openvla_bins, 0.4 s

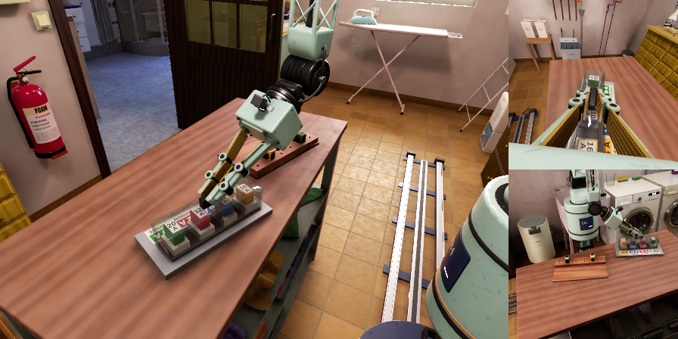R -89 48 652, -61 79 -12, -67 -43 60, 16. Base. Camera 1365, 3 -83 -56

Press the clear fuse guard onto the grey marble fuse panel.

128 134 132 129 128 129 15 128 128 128
